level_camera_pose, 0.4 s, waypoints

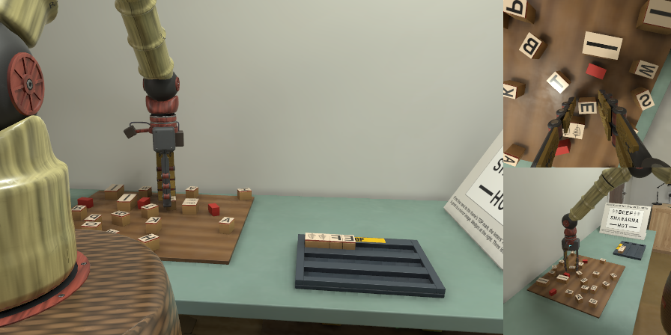R -213 344 1072, 0 100 -1, -19 1 98, 44. Base. Camera 386, 0 25 97, 100 0 0
R447586518500600499481501598044 B500500500

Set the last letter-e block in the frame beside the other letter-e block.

R447586518500600499481501598024
